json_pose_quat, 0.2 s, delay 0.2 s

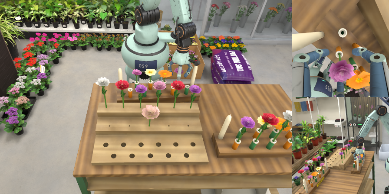R 354 162 116, 9 -1 -100, 32 -95 4, 67, tips 0 -40 144, 37 21 145, -37 21 145. Base. Camera 1262 -60 820, -73 4 -69, 3 100 3
{"arm": {"position": [0.354, 0.162, 0.116], "rotation": [0.011, 0.986, 0.163, 0.044], "gripper": 0.067, "thumb": [0.000, -0.040, 0.144], "index": [0.037, 0.021, 0.145], "middle": [-0.037, 0.021, 0.145]}, "base": [0.000, 0.000, 0.000]}

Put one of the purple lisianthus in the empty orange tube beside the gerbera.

{"arm": {"position": [0.354, 0.162, 0.134], "thumb": [0.000, -0.041, 0.145], "index": [0.036, 0.020, 0.144], "middle": [-0.036, 0.020, 0.144]}}
